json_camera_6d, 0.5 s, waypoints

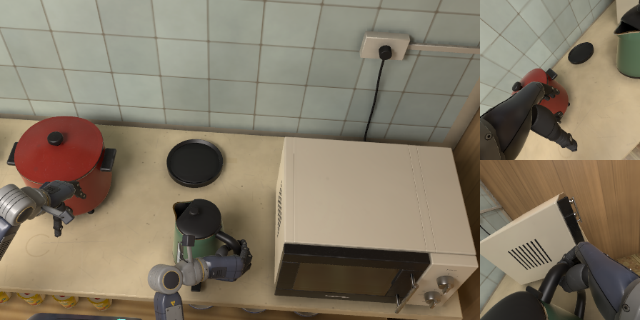R 3 221 1373, 34 -39 85, 92 31 -23, 0, tips 13 39 123, 20 49 124, 4 50 124, -13 59 121, -24 62 111. L -432 135 1328, -3 59 80, -32 76 -57, 96, tips 15 12 123, 21 -106 124, 4 -106 125, -13 -107 122, -28 -104 102. Camera 1380, 4 -59 -80
{"right": {"position": [0.003, 0.221, 1.373], "rotation": [0.176, -0.868, -0.465, 0.922, 0.310, -0.231], "gripper": 0.000, "thumb": [0.013, 0.039, 0.123], "index": [0.020, 0.049, 0.124], "middle": [0.004, 0.050, 0.124], "ring": [-0.013, 0.059, 0.121], "little": [-0.024, 0.062, 0.111]}, "left": {"position": [-0.432, 0.135, 1.328], "rotation": [0.948, 0.272, -0.166, -0.317, 0.757, -0.571], "gripper": 0.096, "thumb": [0.015, 0.012, 0.123], "index": [0.021, -0.106, 0.124], "middle": [0.004, -0.106, 0.125], "ring": [-0.013, -0.107, 0.122], "little": [-0.028, -0.104, 0.102]}}

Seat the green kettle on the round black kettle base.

{"right": {"position": [0.003, 0.222, 1.373], "rotation": [0.175, -0.869, -0.464, 0.922, 0.310, -0.232], "gripper": 0.000, "thumb": [0.016, 0.051, 0.120], "index": [0.020, 0.045, 0.123], "middle": [0.004, 0.050, 0.124], "ring": [-0.013, 0.059, 0.121], "little": [-0.027, 0.055, 0.109]}, "left": {"position": [-0.432, 0.135, 1.328], "rotation": [0.948, 0.273, -0.165, -0.318, 0.757, -0.570], "gripper": 0.096, "thumb": [0.015, 0.012, 0.123], "index": [0.021, -0.106, 0.124], "middle": [0.004, -0.106, 0.125], "ring": [-0.013, -0.107, 0.122], "little": [-0.028, -0.104, 0.102]}}
